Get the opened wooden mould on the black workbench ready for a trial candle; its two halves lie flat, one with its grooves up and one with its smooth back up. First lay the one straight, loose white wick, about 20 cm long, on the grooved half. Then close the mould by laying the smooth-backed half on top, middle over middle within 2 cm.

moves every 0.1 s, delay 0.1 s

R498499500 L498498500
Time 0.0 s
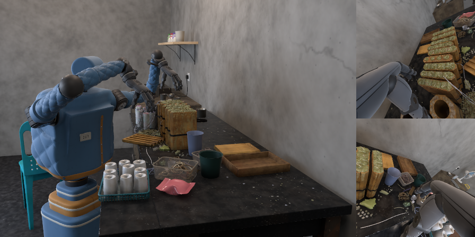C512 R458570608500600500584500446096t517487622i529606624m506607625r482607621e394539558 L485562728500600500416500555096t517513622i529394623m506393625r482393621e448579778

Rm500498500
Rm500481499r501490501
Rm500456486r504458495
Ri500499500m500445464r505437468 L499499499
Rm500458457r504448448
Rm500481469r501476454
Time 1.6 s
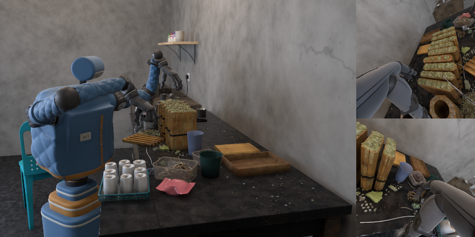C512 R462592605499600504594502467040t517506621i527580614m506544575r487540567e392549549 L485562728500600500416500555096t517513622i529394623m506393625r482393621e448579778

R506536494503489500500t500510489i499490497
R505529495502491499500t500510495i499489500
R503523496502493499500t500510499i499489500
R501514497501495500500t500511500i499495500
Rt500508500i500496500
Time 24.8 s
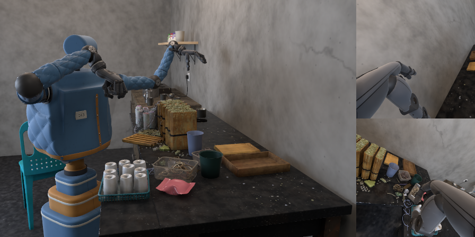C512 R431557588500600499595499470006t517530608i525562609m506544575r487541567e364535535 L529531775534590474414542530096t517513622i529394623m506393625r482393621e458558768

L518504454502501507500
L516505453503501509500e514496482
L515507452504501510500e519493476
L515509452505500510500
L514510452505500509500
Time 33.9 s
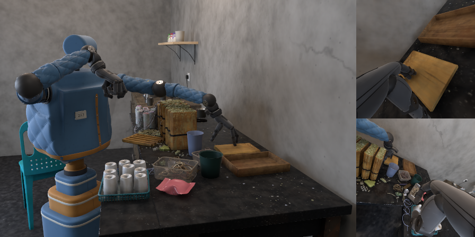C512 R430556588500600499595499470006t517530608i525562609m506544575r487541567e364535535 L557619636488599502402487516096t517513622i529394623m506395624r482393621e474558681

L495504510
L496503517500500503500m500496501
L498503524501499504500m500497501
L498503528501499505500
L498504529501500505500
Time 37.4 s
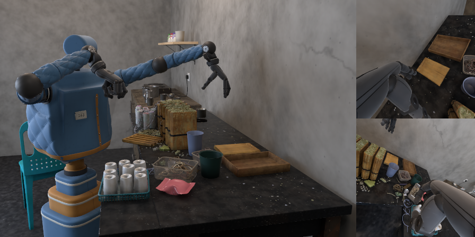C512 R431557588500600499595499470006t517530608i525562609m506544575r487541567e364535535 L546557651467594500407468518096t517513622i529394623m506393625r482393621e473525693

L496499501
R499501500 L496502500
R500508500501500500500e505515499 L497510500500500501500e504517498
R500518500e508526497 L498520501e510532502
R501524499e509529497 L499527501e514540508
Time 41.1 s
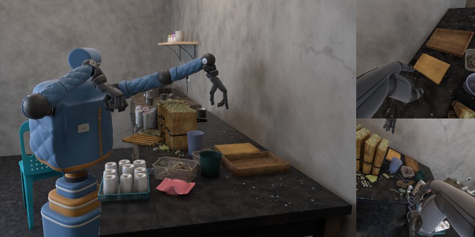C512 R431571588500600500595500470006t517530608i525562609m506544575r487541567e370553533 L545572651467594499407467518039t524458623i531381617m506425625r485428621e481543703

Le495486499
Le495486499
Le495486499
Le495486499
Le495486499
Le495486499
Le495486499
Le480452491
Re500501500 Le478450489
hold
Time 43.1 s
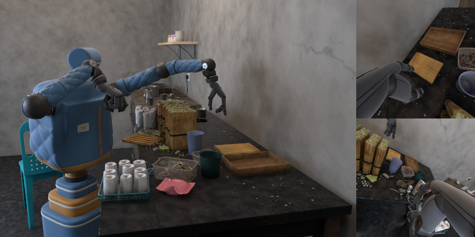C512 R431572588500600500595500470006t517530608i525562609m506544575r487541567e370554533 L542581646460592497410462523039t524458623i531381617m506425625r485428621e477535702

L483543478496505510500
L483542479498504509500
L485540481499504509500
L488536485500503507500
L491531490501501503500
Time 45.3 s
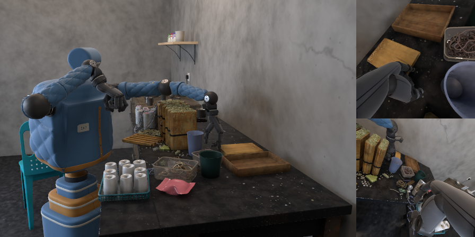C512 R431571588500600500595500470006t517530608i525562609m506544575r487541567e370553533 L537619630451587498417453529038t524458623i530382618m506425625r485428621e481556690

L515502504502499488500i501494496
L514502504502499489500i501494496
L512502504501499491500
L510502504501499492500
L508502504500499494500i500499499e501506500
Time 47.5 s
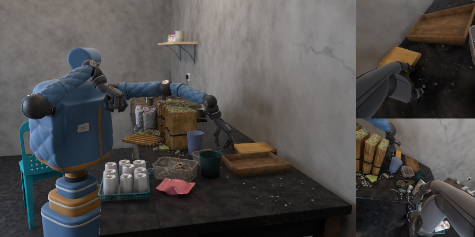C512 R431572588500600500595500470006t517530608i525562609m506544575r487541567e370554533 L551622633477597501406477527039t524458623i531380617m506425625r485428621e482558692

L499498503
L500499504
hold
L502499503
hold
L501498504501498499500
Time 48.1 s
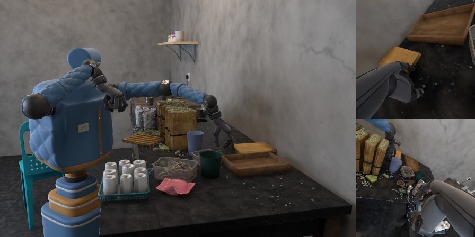C512 R430571588500600500595500470006t517530608i525562609m506544575r487541567e370553533 L551623633477597500406477527039t524458623i531381617m506425625r485428621e482558692

L501497504
L501495504500498499500
L502493504499498498500
L502490504499498497500
L503488504499498497500
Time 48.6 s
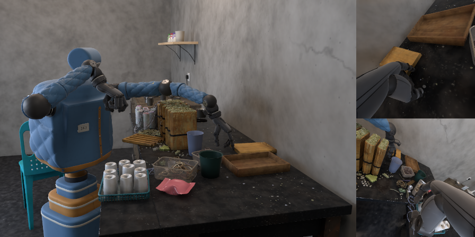C512 R431572587500600500595500470006t517530608i525562609m506544575r487541567e370554533 L552622633478597500406478527038t524458623i530382617m506425625r485428621e482557693

L503486504499498497500
L504485505499497496500
L505484505498497495500
L506484506498497495500
L507483506499497496500
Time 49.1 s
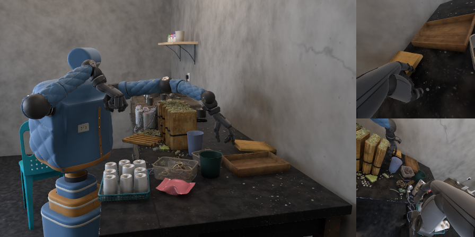C512 R430572587500600500595500470006t517530608i525562609m506544575r487541567e370553533 L552616633483599498405484526037t524458623i530384618m506425625r485428621e482553696

L507484506499497496500
L508484506498497495500
L508485507498497495500
L508486507499496496500
L508488507500496497500
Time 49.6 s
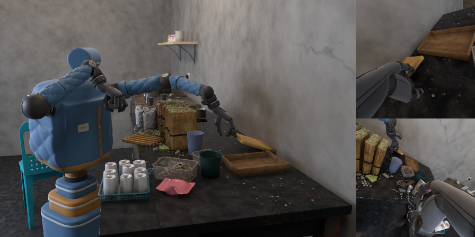C512 R430572587500600500595500470006t517530608i525562609m506544575r487541567e370554533 L555607633490599494404492527036t524458623i530385619m506425625r485428621e482549700

L506490505500497497500
L505493505499497498500
L504496505
hold
L502500504501498500500
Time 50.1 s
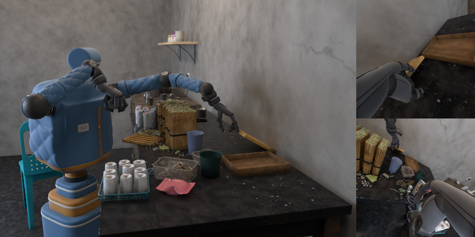C512 R430572588500600500595500470006t517530608i525562609m506544575r487541567e370554533 L557603634495600492403497524037t524458623i530384618m506425625r485428621e481547701

hold
hold
L502499504
L504496505500498499500
L506493505500498498500
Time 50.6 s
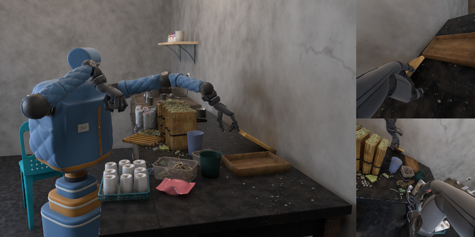C512 R430572587500600500595500470006t517530608i525562609m506544575r487541567e370554533 L557602634496600492403498524037t524458623i530384618m506425625r485428621e481547701

L508492505500498498500
L510491505499497497500
L511491506499497497500
L513491506499498497500
L514492506499498497500
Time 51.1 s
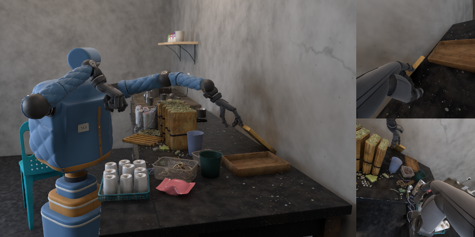C512 R430571588500600500595500470006t517530608i525562609m506544575r487541567e370554533 L562596635502599490403505522038t524458623i530381617m506425625r485428621e481546701

L513493506500498497500
L512493505500498497500
L512493504499498498500
L512493504499498498500
L510493504500499498500
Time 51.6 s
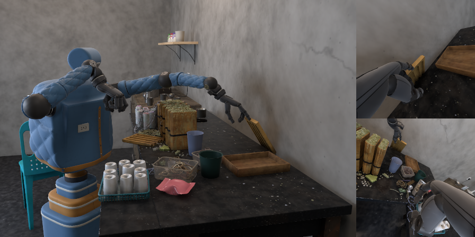C512 R431572588500600500595500470006t517530608i525562609m506544575r487541567e370554533 L570592637510599488403512520041t524458623i531377614m506425625r485428621e481547699

L509494504500499498500
L506495503499499498500
L504496502499499498500
L504497502
L502498501500500499500
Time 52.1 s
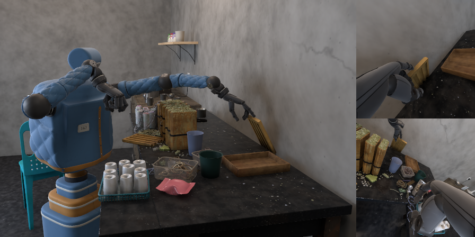C512 R431571588500600500595500470006t517530608i525562609m506544575r487541567e370553533 L576589638514598487403516519041t524458623i531376614m506425625r485428621e481549695

L500499501500500499500i500501500
hold
L497499501r500499501
Lr500498501
Lr500497501
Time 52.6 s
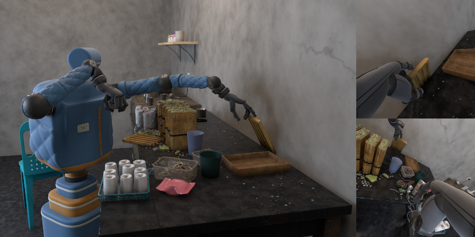C512 R431571588500600500595500470006t517530608i525562609m506544575r487541567e370553533 L577589638515598487403517518040t524458623i531377614m506425625r485428621e481550693

L496499501r500497501
L493500500
L493500500r500498500
Lr500500499
Lr500502499
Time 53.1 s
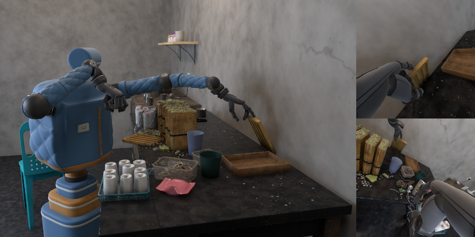C512 R431572588500600500595500470006t517530608i525562609m506544575r487541567e370553533 L575590638515598487403517518040t524458623i531377614m506425625r485426622e481549696

hold
L497498501
L495494501
L493489500
L496486499498497496500
L502486499495492492500
L503489500495493493500
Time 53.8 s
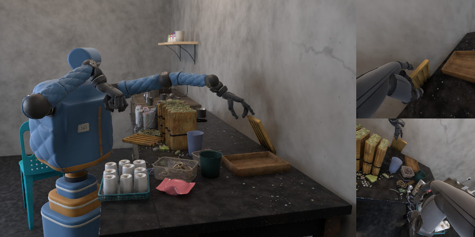C512 R431571588500600500595500470006t517530608i525562609m506544575r487541567e370553533 L574586637517598486403519516040t524458623i531377614m506425625r485427621e481546698

hold
L498498501
hold
Lt498506501i499508505m500501500r500499500
L501497501498497497500t493528501i496539511m500496500r499493500
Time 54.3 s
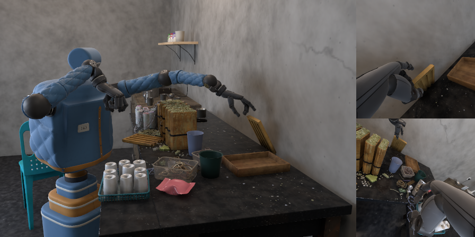C512 R431572588500600500595500470006t517530608i525562609m506544575r487541567e370553533 L576584637524596483404526509040t524458623i531377614m506425625r485427621e480544699

L506496501496493492500t493531501i496534509m500491500r499489500e502508499
L510496500494491490500i497527505
L512497500493490489500t498511499i499509500
L512496499494491489500e500511490
L510497500495492491500e500512489
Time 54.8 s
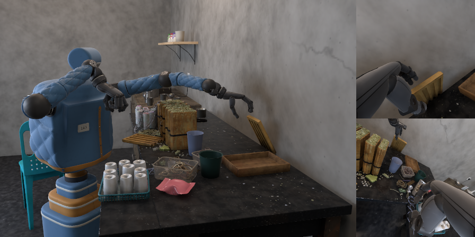C512 R431572588500600500595500470006t517530608i525562609m506544575r487541567e370553533 L582582637541589479409541493056t517490624i527416625m506417625r484417621e481546699

L508498501495493493500e500511489
L506499501496495494500
L503499501498497496500
hold
hold
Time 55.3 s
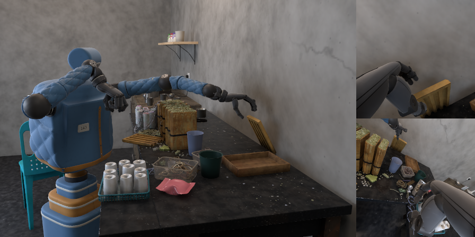C512 R431572588500600500595500470006t517530608i525562609m506544575r487541567e370553533 L587582637552582478415549481057t517490623i527417624m506416625r484417621e481550696

L501504502t500498500i500502500m500501500r500501500
L505510502t500494500i499505500m500505500r500505500
L506512502
L505511502t500495500i500505500m500505500r500505500
L504509502t500496500i500505500m500505500r500505500
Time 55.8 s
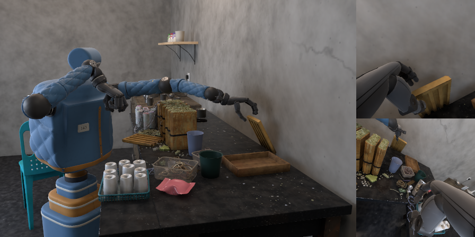C512 R431572588500600500595500470006t517530608i525562609m506544575r487541567e370553533 L590587637552582478415549481048t517485623i526421624m506421625r485421621e481553693

L503507502t500496500m500505500r500505500
L502505502i500504500m500505500r500505500
L500504502500500500500t500496500i500504500m500505500r500505500
L499501502t500496500i500504500m500505500r500505500
Lt500496500i500504500m500505500r500505500
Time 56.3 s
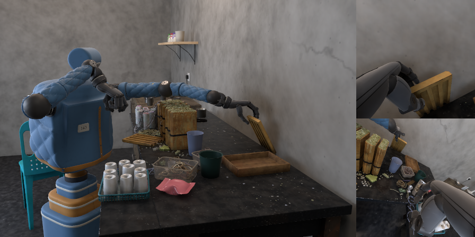C512 R431572588500600500595500470006t517530608i525562609m506544575r487541567e370553533 L592591638552583478415549481035t517480624i526428624m506428625r485428621e481558689

Lt500496500i500504500m500505500r500505500
Lt500496500i500504500m500505500r500505500
Lt500496500i500504500m500505500r500505500
Lt500496500i500504500m500505500r500505500
Lt500496500i500504500m500505500r500505500
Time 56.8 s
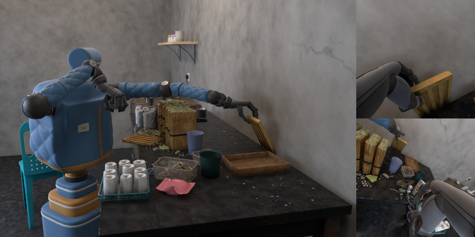C512 R431572588500600500595500470006t517530608i525562609m506544575r487541567e370553533 L593591638552582478415549481023t517474624i525434624m506436625r486436621e481559689

Lt500496500i500504500m500505500r500505500
Lt500495500i500504500m500505500r500505500
Lt499500500i500504500m500506500r500505500
Li500504500m500500499r500500499
Lt500500499i500504500m500499499
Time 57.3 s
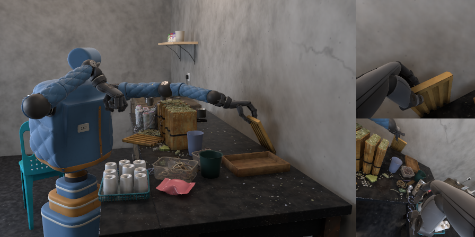C512 R431572588500600500595500470006t517530608i525562609m506544575r487541567e370553533 L592591638552582478415549481016t517473624i525440624m506442626r486442622e481559689

Li500504500
Li500505500
L496498501t501490498i500503499m500502499
Lt502475493i499510496m500506498r500501500
Lt504464486i499516492m500510496r500503499
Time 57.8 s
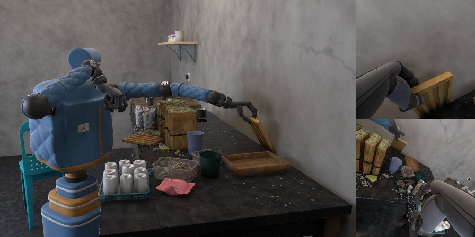C512 R431572588500600500595500470006t517530608i525562609m506544575r487541567e370553533 L592591638552582478415549481014t517472623i524443625m506441624r486441620e481559689

Lt505464484i498520490m500510495r500504499
Lt505464484i498522490m500512495
Lr500505498
L495497501
L494495501
L493491501
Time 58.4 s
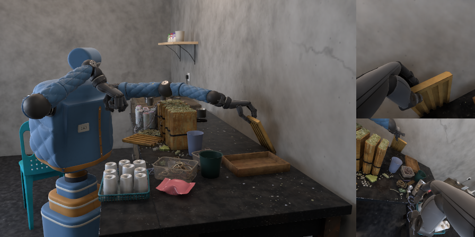C512 R431572588500600500595500470006t517530608i525562609m506544575r487541567e370553533 L592591638552582478415549481011t516470623i524443625m506442624r486441620e481558689

L492488501
L492487500
L491488500
L490484500
L487478499
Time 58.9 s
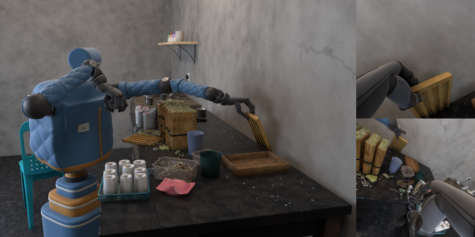C512 R431572588500600500595500470006t517530608i525562609m506544575r487541567e370553533 L589586637552583478415549481011t516470623i524442625m506442625r486442620e482554693

L482469500e498478509
L478461505
L477459509
L477462511
L479468510i498522489m500512494r500503499
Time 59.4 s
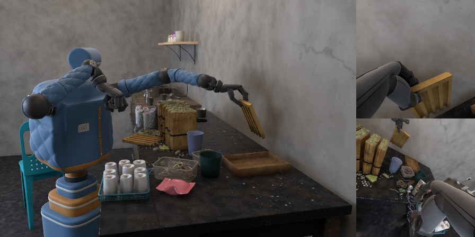C512 R431571588500600500595500470006t517530608i525562609m506544575r487541567e370553533 L579568639552582478415549481011t516470623i524442625m506442625r486442620e480541703

L482474509e494484513
L487482507e496489507
hold
hold
L499498500
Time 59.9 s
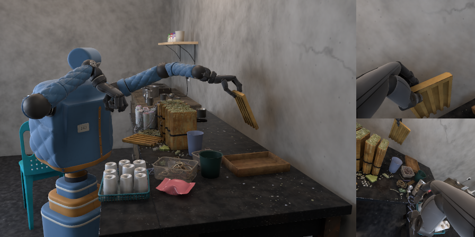C512 R431572588500600500595500470006t517530608i525562609m506544575r487541567e370554533 L573559643552583478415549481011t516470623i524443625m506442625r486441620e477534711

hold
hold
hold
L499497500
hold
L499497500
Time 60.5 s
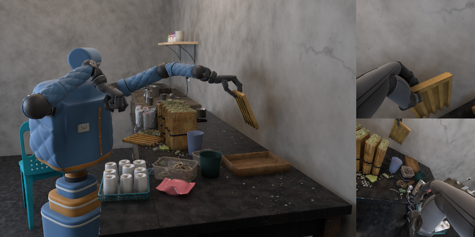C512 R431572588500600500595500470006t517530608i525562609m506544575r487541567e370553533 L573559642552583478415549481011t516470623i524443625m506442625r486441620e477534711

hold
hold
L497497500
R498494501e499497501 L497492500e505510499
R497486501e497490502 L497483501499500499500e507515500
R497478501e497485503 L497477503e507514498
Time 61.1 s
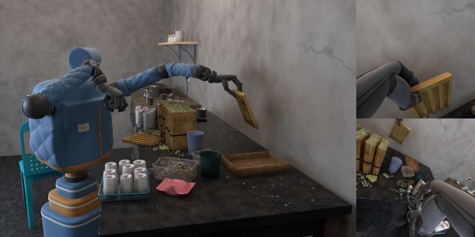C512 R431571588500600500595500470006t517530608i525562609m506544575r487541567e370553533 L573557642552583478415549482011t516470623i524443625m506442625r486441620e478535711

R498475501e497482504 L497474502500500499500e504510493
R499477500e495481504 L499475501e501502491
R498478500e494481503 L498477500e499498489
R498478500500500499500e494480503 L498477499e498496488
R499480500e495482503 L498479499e497495488
